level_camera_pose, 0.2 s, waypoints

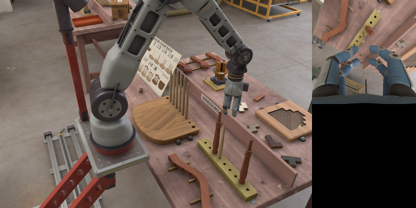R 297 694 944, 2 100 -1, 42 0 91, 24, tips 18 -20 146, 18 20 146, -18 20 147, -18 -20 147. Base. Camera 1012, -1 57 82, 100 2 0
R574674486502600499542500591024t500500500i500500500m500500500r500500500 B500500500

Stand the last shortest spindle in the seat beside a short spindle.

R575678485503600498543501590024r500500501
